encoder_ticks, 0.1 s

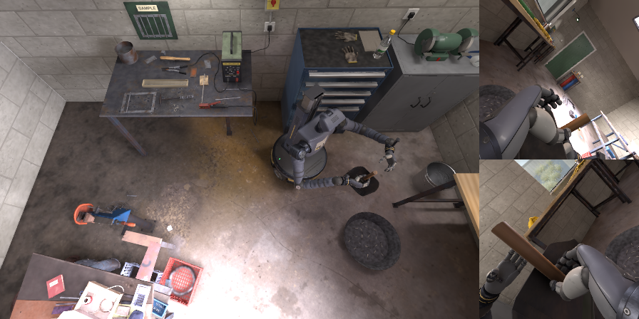R joints 28 12 -31 115 35 -41 87, 538 72 609, 8 100 0, 100 -8 0, 22, tips 15 28 124, 20 65 126, 3 65 125, -13 63 121, -27 61 109. L joints 39 47 -11 106 107 -50 56, 548 173 724, -9 -100 0, -100 9 0, 51, tips 15 -14 125, 21 -80 126, 4 -80 125, -13 -81 122, -27 -83 109. Torso joints 183. Base. Camera 421 -1047 2280, -33 25 -91, 62 79 -1
2368,2181,1696,3362,2450,1584,3036,22,15,28,124,20,65,126,3,65,125,-13,63,121,-27,61,109,2497,2579,1920,3249,3264,1482,2690,51,15,-14,125,21,-80,126,4,-80,125,-13,-81,122,-27,-83,109,183,0,0,2048

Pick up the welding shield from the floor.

2368,2181,1696,3363,2450,1584,3037,7,18,65,108,20,43,117,4,53,121,-12,60,121,-27,61,109,2497,2580,1920,3250,3264,1482,2690,51,15,-14,125,21,-80,125,4,-81,125,-13,-80,122,-27,-83,109,183,0,0,2048
